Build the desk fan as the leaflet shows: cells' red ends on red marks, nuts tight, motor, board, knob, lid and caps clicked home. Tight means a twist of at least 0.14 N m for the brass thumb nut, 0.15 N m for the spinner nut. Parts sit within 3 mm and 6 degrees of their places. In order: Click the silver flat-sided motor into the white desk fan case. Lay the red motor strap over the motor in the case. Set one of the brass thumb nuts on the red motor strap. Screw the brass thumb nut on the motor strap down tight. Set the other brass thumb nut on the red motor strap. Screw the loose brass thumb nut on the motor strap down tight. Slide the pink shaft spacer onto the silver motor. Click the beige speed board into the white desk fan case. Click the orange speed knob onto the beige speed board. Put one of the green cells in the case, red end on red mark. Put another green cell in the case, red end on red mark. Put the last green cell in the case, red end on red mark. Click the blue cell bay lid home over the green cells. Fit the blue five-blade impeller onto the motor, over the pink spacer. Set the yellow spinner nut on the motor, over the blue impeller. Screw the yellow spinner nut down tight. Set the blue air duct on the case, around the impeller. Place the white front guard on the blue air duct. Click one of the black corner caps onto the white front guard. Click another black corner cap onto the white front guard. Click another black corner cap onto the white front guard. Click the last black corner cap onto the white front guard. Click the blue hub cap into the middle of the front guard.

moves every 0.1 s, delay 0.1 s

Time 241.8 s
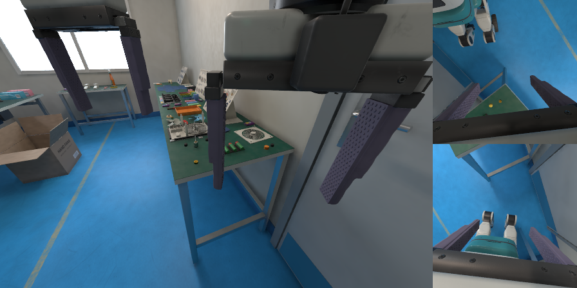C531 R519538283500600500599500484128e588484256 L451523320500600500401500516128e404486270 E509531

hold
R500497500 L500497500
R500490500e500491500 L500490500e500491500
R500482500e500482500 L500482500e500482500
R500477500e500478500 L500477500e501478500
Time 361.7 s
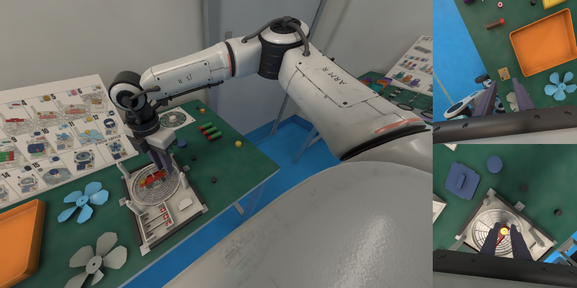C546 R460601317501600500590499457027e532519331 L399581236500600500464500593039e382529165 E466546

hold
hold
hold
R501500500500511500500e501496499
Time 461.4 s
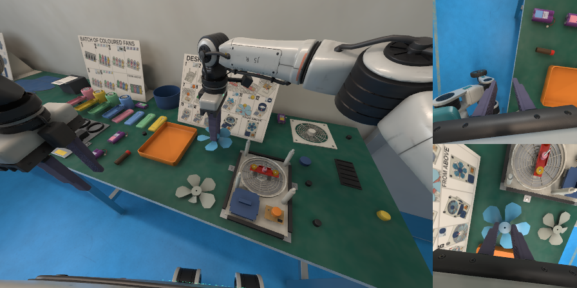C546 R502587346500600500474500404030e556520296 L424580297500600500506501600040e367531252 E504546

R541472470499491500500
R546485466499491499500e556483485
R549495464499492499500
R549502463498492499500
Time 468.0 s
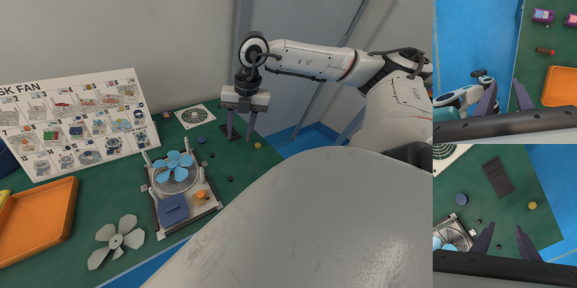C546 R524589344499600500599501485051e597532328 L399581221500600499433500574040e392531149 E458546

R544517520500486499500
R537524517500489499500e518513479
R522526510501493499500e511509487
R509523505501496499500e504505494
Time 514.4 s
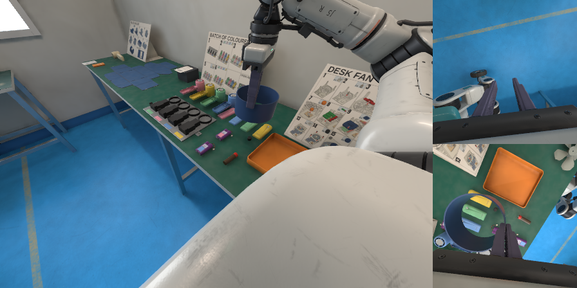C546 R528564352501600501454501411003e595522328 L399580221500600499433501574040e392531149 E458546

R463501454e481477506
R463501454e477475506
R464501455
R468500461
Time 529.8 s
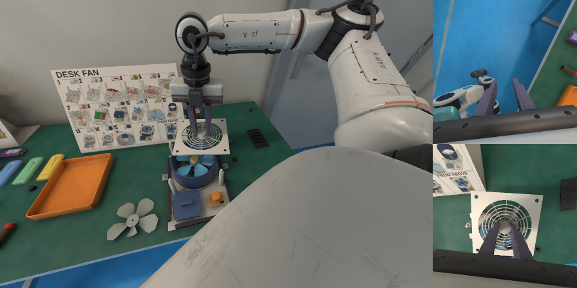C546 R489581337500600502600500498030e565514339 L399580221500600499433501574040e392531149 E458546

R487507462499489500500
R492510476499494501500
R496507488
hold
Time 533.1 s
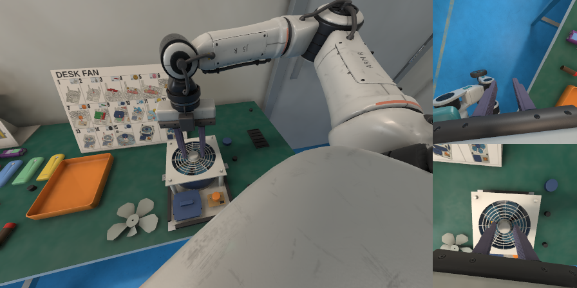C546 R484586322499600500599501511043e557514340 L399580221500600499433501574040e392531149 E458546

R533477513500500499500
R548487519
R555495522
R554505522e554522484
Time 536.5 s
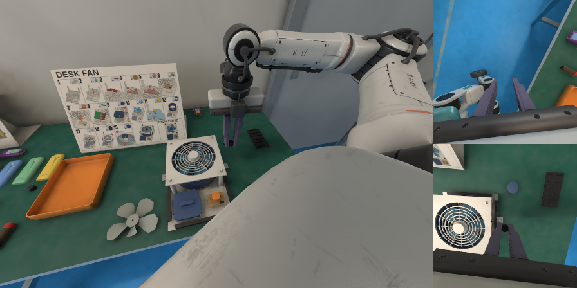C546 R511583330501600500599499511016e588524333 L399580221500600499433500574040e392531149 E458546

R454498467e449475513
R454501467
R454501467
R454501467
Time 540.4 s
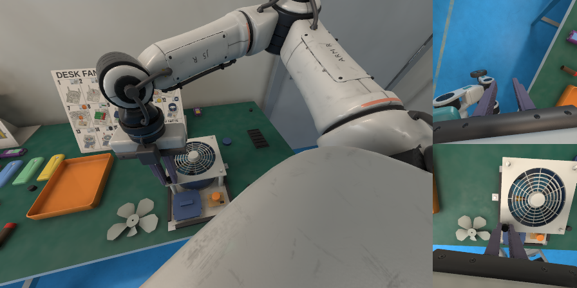C546 R470588300500600500599500511016e534510338 L399581221500600499433500574040e392531149 E458546

hold
hold
hold
R501498501
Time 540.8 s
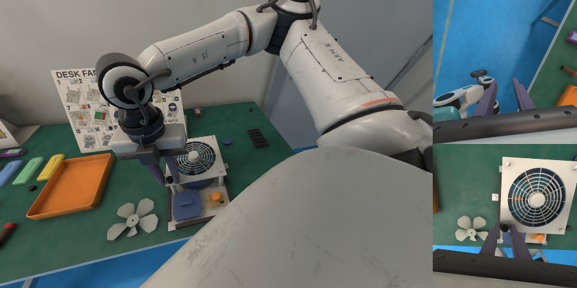C546 R470589300500600500599500511027e534510337 L399580221500600499433500574040e392531149 E458546

R505489503
R512479507500500500512
R526480515
R541487523
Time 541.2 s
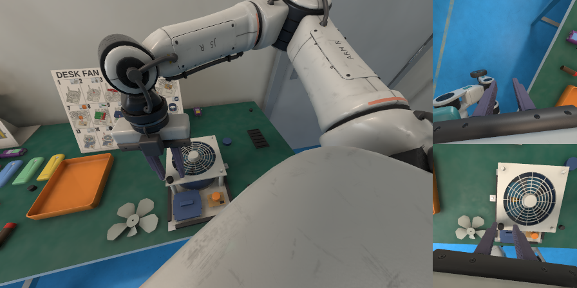C546 R474583303500600500599500511039e538508338 L399581221500600499433500574040e392531149 E458546

R548493527e560508503
R550496528e561511498
R550499528
R551500529
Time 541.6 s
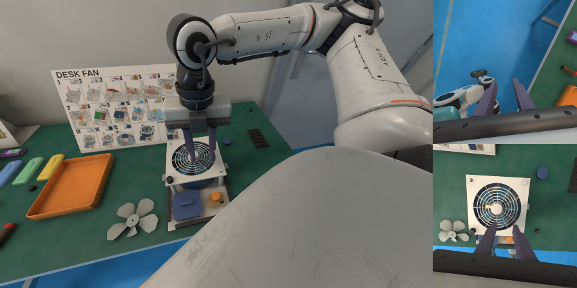C546 R495580314499600500599501511039e563512339 L399580221500600499433501574040e392531149 E458546

R551500529
R550500528
R544501524
R535501520
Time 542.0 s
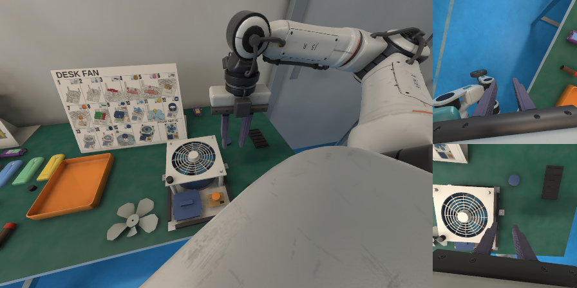C546 R516580326499600499599501511039e588524332 L399580221500600499433500574040e392531149 E458546

R520500512
R507500505
hold
hold
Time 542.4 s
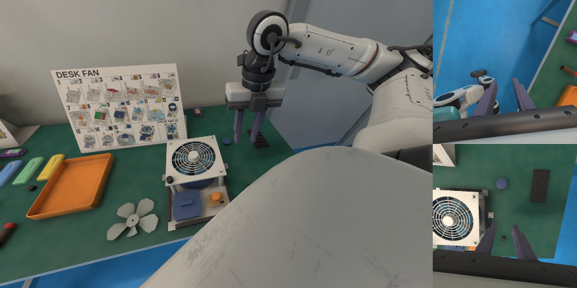C546 R524580330500600500599500511039e597529327 L399580221500600499433500574040e392531149 E458546

B501500501
B507500511
B517500526
R498500501 L499501500 B524501538
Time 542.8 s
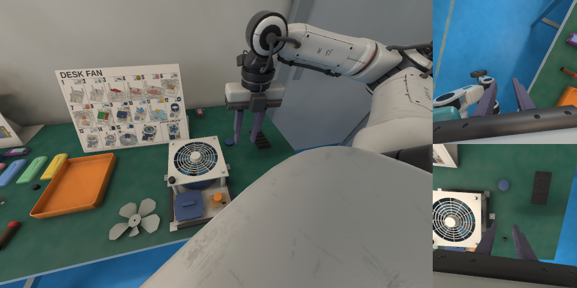C546 R523580331500600500599500511039e598529326 L399580221500600499433500574040e391531150 E458546

B524501537
R499500499500499500500 B516500524
R501500499
R502500499 L501499500
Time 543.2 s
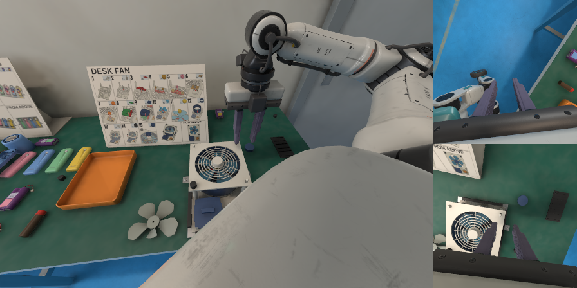C546 R523580330501600500599499512039e597529327 L400581221500600499433501574040e392531148 E458546

hold
R500500500
hold
hold
R508502511500501500504
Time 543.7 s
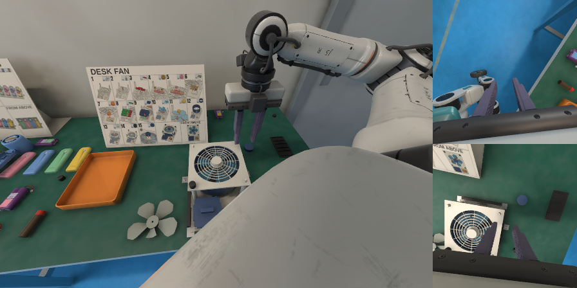C546 R523580330500600500599500512039e597529328 L399580221500600499433500574040e392531149 E458546

R516505523500503500500
R523507533500505500500
R528509540500507500500
R531509544500508500500
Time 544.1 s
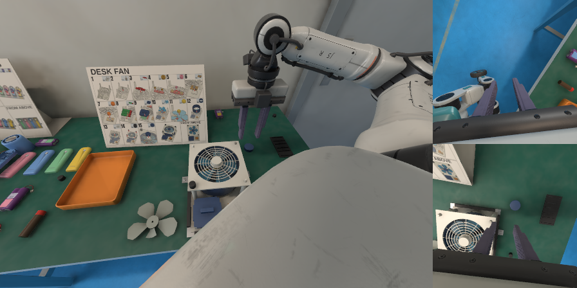C546 R530582339500600500600500508043e601533325 L399580221500600499433500574040e392531149 E458546

R532509545501509500500
R532510546501510499500
R532510546501511499500
R532509547501511500500
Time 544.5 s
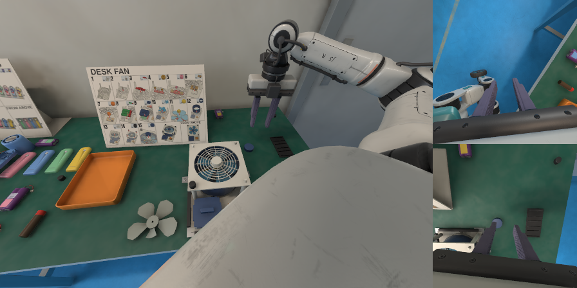C546 R543586359500600499600500494043e605536320 L399580221500600499433500574040e392531149 E458546

R532509547501510500500
R532510546501510499500
R531510547501510499500
R532510547502510499500
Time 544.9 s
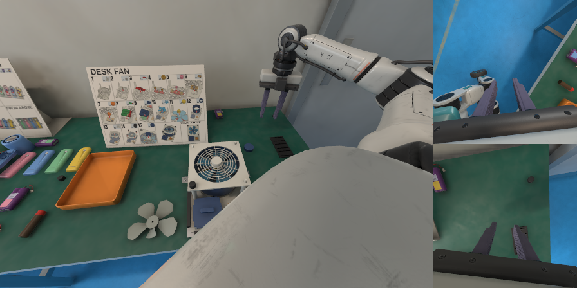C546 R558590379499600499598500479043e604536322 L399580221500600499433500574040e392531149 E458546

R531511546502509499500
R529513544501508500500e479490517 Le501500500
R526515540501507500500e475490517
R519516530502505499500
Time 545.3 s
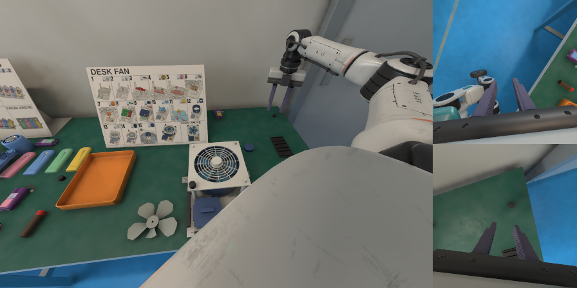C546 R571596398499600498594500466043e596533328 L399581221500600500433500574040e392531149 E458546

R511517518
R504511509
R501504504
hold
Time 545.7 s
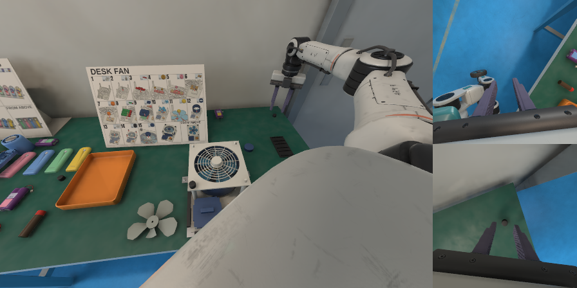C546 R577602407500600499592500461043e589532333 L399580221500600499433500574040e392531149 E458546

hold
R499510500500501500488
R500519500
R500520501
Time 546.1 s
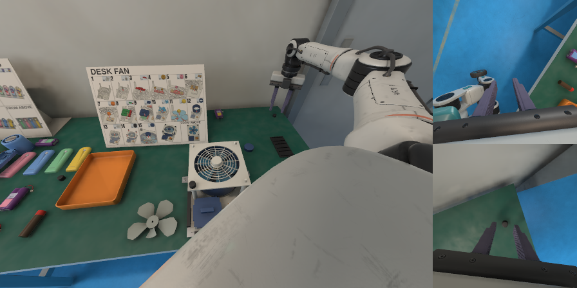C546 R577603407500600500592500461043e589532333 L399580221500600499433500574040e392531149 E458546

R499515500
R500509500
hold
R500500500
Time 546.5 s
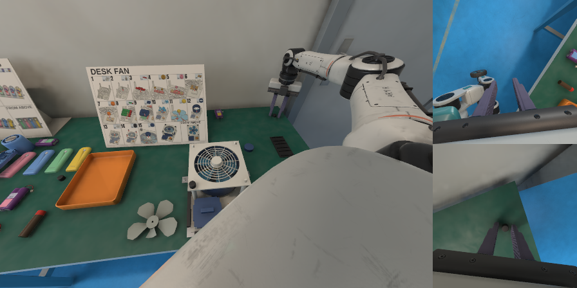C546 R577610407500600500592500461031e588534334 L399580221500600499433500574040e392531149 E458546

R499499500500500500468
hold
hold
hold
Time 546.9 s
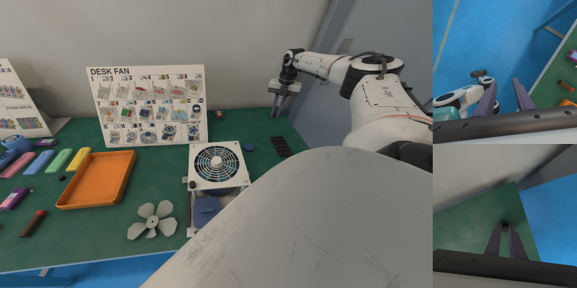C546 R577610407500600500592500461017e588534334 L399580221500600499433500574040e392531149 E458546

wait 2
R500486499
R499471498
R495459494
R490454488
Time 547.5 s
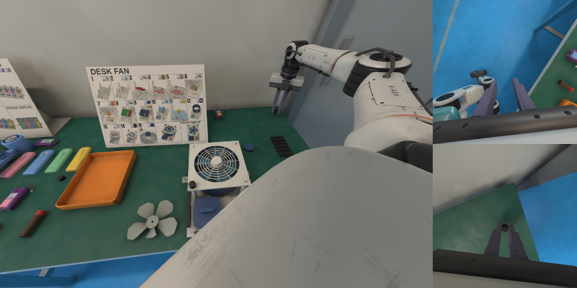C546 R577602407500600500592500461017e589533333 L399580221500600499433500574040e392531149 E458546

R482456478
R475463469
R469475462
R465487457
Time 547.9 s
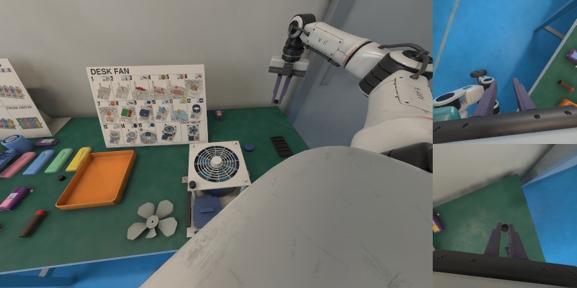C546 R568584396500600501592500461017e596531329 L399580221500600499433501574040e392531149 E458546

R463495455
R463499455
R462501455
R462501455
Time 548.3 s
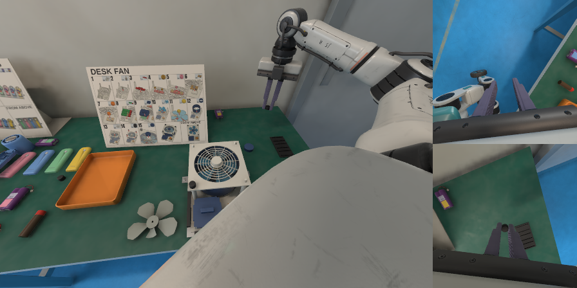C546 R552581377501600501592500461017e601534324 L399580221500600499433501574040e392531149 E458546

R462501454
R462501454
R462502454e493493505
R462502454e489490508
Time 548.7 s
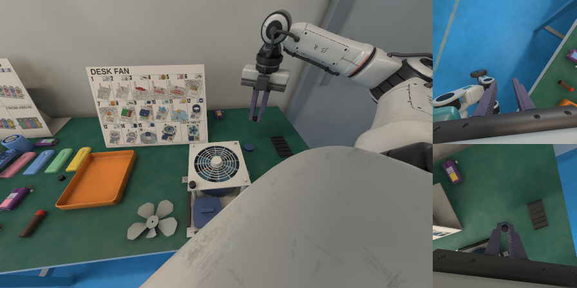C546 R536582358501600501592500461017e601533325 L399580221500600499433500574040e392531149 E458546

R463502456e485488511
R466503459e482488512
R474507469e487491509
R483510479
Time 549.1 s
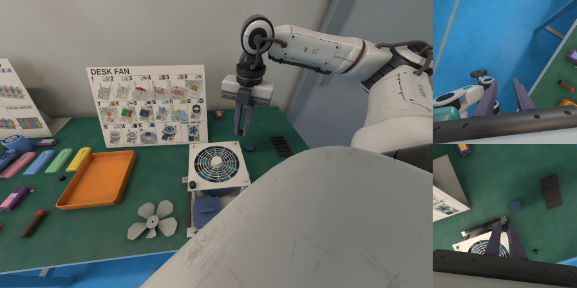C546 R521582340501600501592500461017e595528329 L399581221500600499433501574040e392531149 E458546

R492507489
R497503496
hold
hold
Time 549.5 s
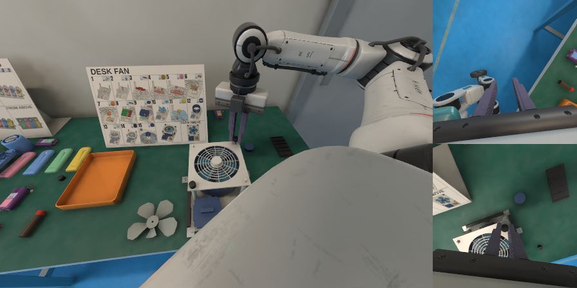C546 R518585336500600500592500461017e592527331 L399580221500600499433500574040e392531149 E458546

R500501500
R501502500
R501503500
R500503500
R500504500501499500500
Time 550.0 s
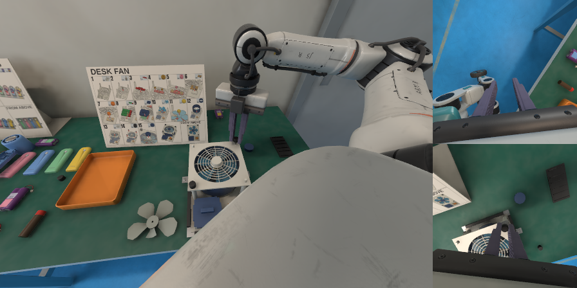C546 R518585336500600500592500461017e592527331 L399580221500600499433500574040e392531149 E458546

R500505500
R500505500500500500500
R500505500
R500505500
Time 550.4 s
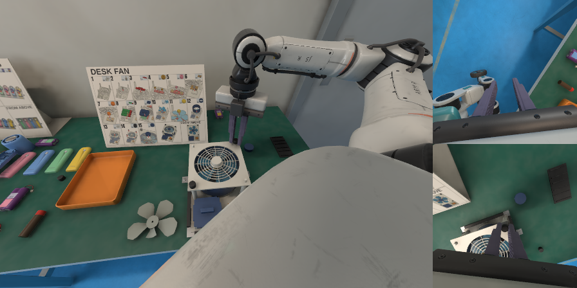C546 R518587336500600500592500461017e592528331 L399580221500600499433500574040e392531149 E458546

hold
R500500500
hold
hold
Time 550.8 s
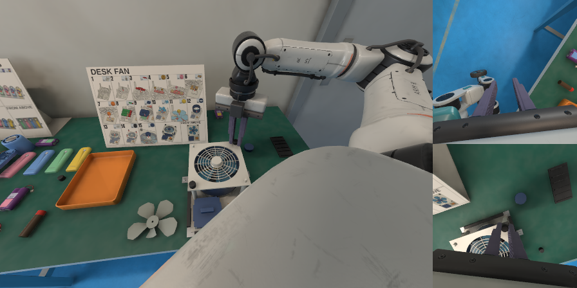C546 R518588336500600500592500461017e592528331 L399580221500600499433500574040e392531149 E458546

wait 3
R500502500
R500504500
R501506500
R501507500
R501507500
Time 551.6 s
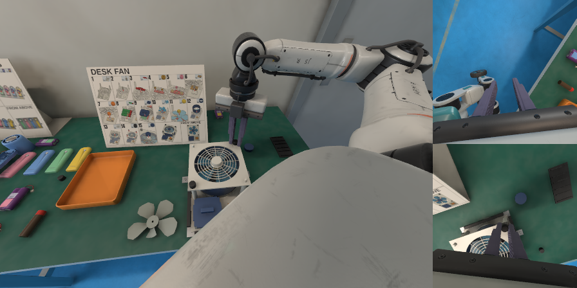C546 R518588336500600500592500461017e592528331 L399580221500600499433500574040e392531149 E458546

hold
hold
R501504500
R501501500500500500511
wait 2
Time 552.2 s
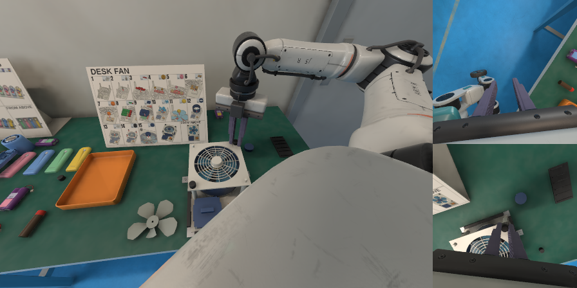C546 R518588336500600500592500461017e593528331 L399580221500600499433501574040e392531149 E458546

hold
R500500500
hold
R500498500
R500488499
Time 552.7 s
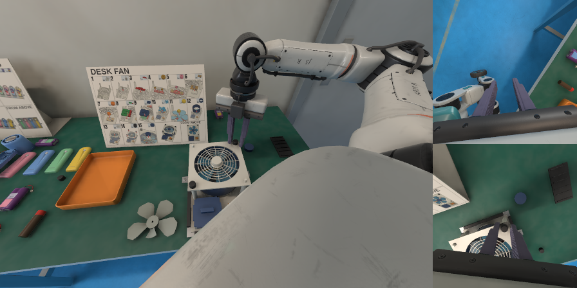C546 R518588336500600500592500461028e593528330 L399580221500600499433500574040e392531149 E458546

R502479498500500500512
R507480491
R512486485
R509493489
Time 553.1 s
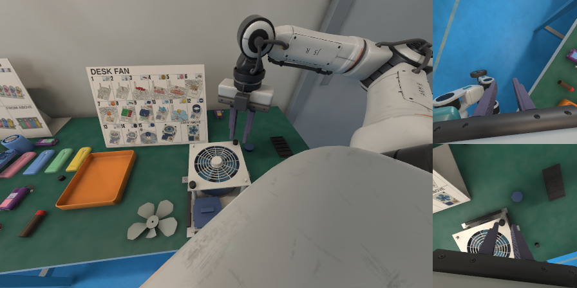C546 R520581333500600501592501461040e594528330 L399580221500600499433500574040e392531149 E458546

R503498496
hold
hold
R500500500499500500500
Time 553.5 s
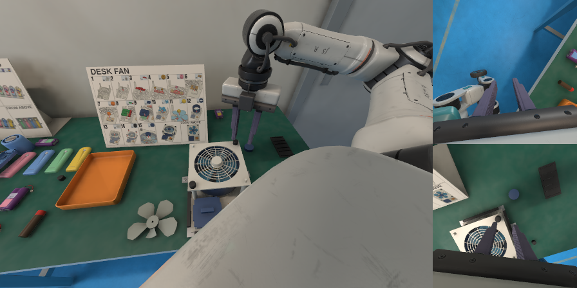C546 R522580331500600501592500461040e595528329 L399580221500600499433501574040e392531149 E458546

hold
hold
hold
B500500497
B500500489
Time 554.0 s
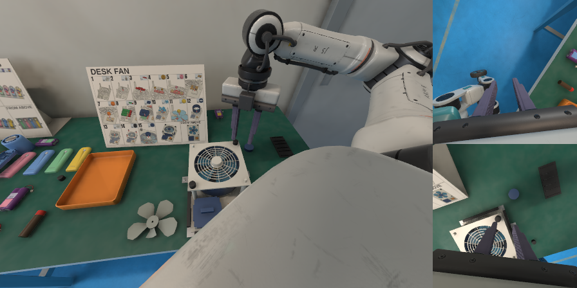C546 R522580331500600500592500461040e595528329 L399580221500600499433500574040e392531149 E458546

B500500477
R501500500 B500500464
L500500501 B500500453
R501500500 B500500443
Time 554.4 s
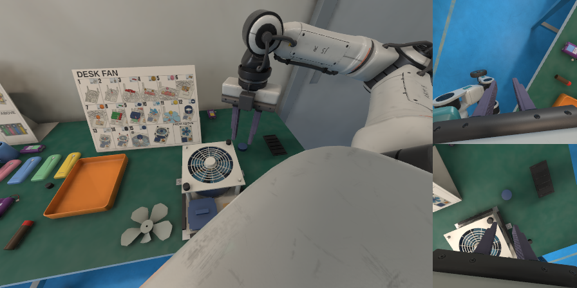C546 R522580331500600500592500461040e595528329 L399580221500600499433500574040e392531149 E458546

L500500501 B500500436
B500500430
B500500426
B500500425
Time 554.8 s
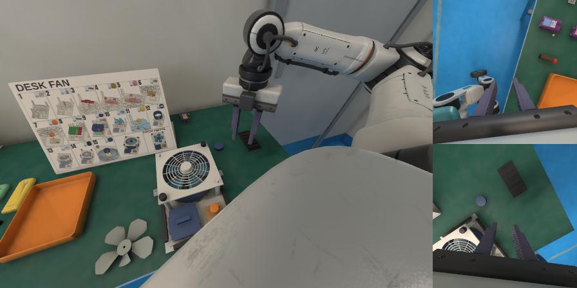C546 R522580331500600500592500461040e596528328 L399580221500600499433501574040e392531149 E458546

B500500426
B500500428
B500500432
B500500439
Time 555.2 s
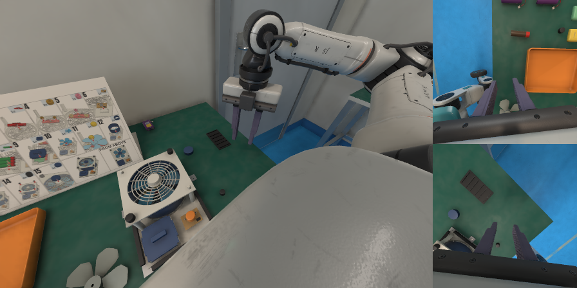C546 R522580331499600500592500461040e596528328 L399580221500600499433501574040e392531149 E458546

B500500448
B500500458
B500500469
L500500499 B500500481
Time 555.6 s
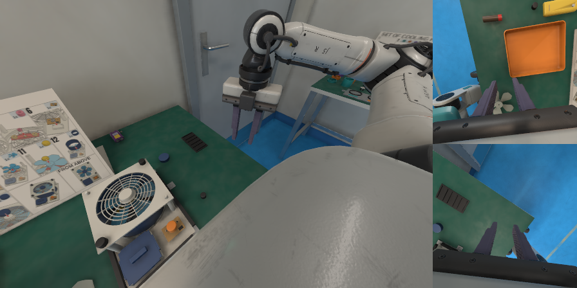C546 R522580331499600500592500461040e596528328 L399580221500600499433501574040e392531149 E458546

R499500500
L500500499
hold
hold
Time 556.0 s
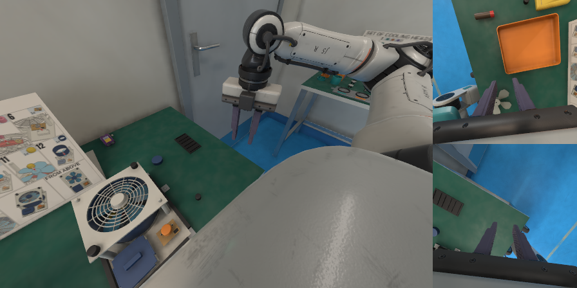C546 R522580331500600500592500461040e595528329 L399580221500600499433501574040e392531149 E458546

R498501498500500500504
R490505490
R480510480
R469514470
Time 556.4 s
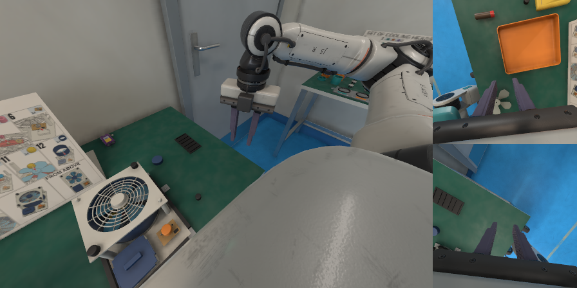C546 R520581330500600500592500461040e594528330 L399580221500600499433500574040e392531149 E458546

R462517464
R459520461e448481519
R459521460
R460522461
